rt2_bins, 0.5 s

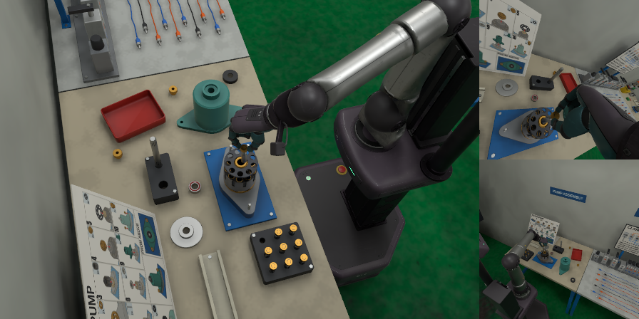R 480 51 1083, 0 1 -100, 83 -56 0, 5, tips 15 33 124, 16 61 125, 7 45 62, -10 42 56, -22 42 51. Base. Camera 686 576 2022, -17 -46 -87, -96 28 4

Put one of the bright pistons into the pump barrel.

0 129 107 109 127 128 126 255 128 128 128 128 128 128 128 128 128 128 128 128 128 128 128 128 128 128
